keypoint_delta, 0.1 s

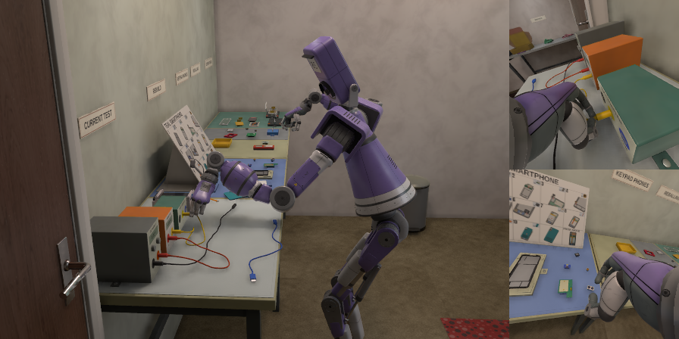R 170 564 2486, -16 95 -25, -85 0 53, 12, tips 17 28 107, 17 66 108, 6 43 74, -10 40 66. L -244 697 1691, -33 94 2, 7 0 100, 0, tips 14 -42 106, 18 -56 108, 7 -44 66, -10 -41 58. Base. Camera 1667, -1 29 96, 100 2 0

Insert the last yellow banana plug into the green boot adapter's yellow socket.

R497501500497500503504500498t500500499i500500500m500500500r500500500 L495500501499500506498500497t506482487i505520486m500500499r500499499 B500500500
